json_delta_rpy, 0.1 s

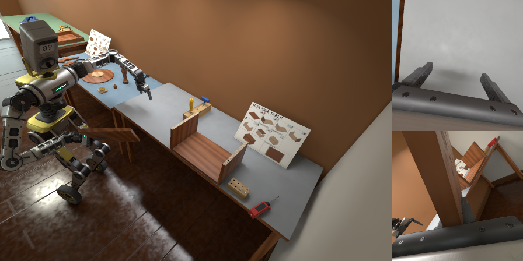R 403 -72 868, 91 42 0, 34 -72 -60, 18. L 410 457 866, 10 23 -97, 91 -42 0, 108. Base. Camera 1132 -801 1780, -16 73 -66, 95 29 9

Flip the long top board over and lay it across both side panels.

{"right": {"rotation": {"roll": -5.9, "pitch": -2.7, "yaw": 0.1}, "grip": 0.00}}
